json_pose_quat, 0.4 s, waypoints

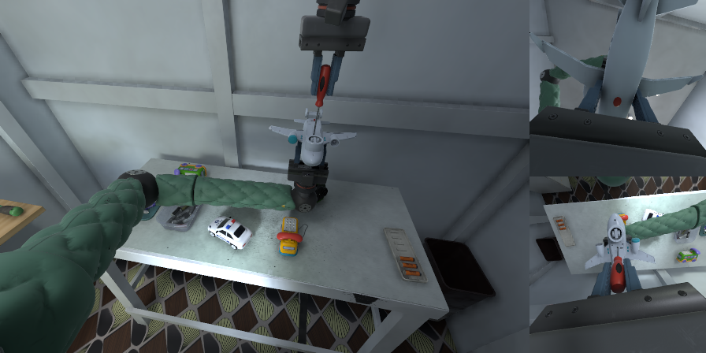R 623 -29 541, 2 1 -100, -13 99 1, 22. L 650 -28 395, -1 0 100, 0 100 0, 51. Base. Head 9 39. Camera 148 14 684, 76 13 -64, 16 -99 0
{"right": {"position": [0.623, -0.029, 0.541], "rotation": [0.012, -0.066, 0.998, 0.005], "gripper": 0.022}, "left": {"position": [0.650, -0.028, 0.395], "rotation": [1.000, -0.001, -0.003, 0.000], "gripper": 0.051}, "base": [0.000, 0.000, 0.000], "head": [0.164, 0.681]}

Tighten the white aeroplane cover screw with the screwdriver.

{"right": {"position": [0.623, -0.026, 0.538], "rotation": [0.005, 0.400, 0.917, 0.007], "gripper": 0.000}, "left": {"position": [0.650, -0.027, 0.398], "rotation": [1.000, -0.001, -0.001, 0.000], "gripper": 0.041}}
